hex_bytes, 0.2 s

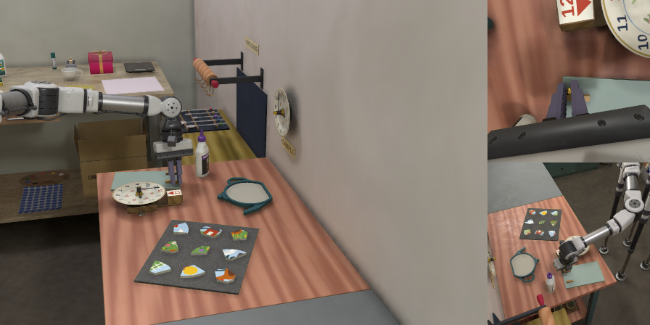R -199 720 1537, 8 97 -21, -94 0 -35, 9. Base. Camera 744, 0 39 92, 100 -1 0

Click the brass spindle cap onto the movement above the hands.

82A81077380A7FF7D7FF6800800800
